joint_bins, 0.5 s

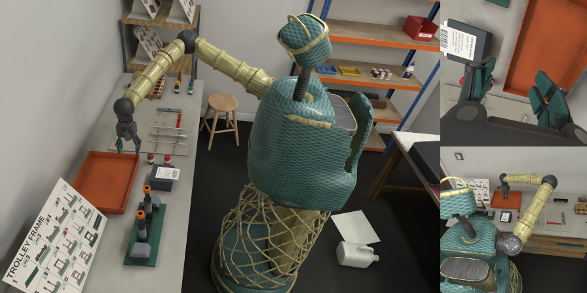R joints 108 28 64 99 104 70 -26, 752 -36 227, 0 1 -100, 100 1 0, 69. Torso joints 707. Base. Camera 399 1040 1223, -5 -75 -65, -99 -2 10

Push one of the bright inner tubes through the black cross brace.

118 148 122 106 123 128 88 158 128 128 128 128
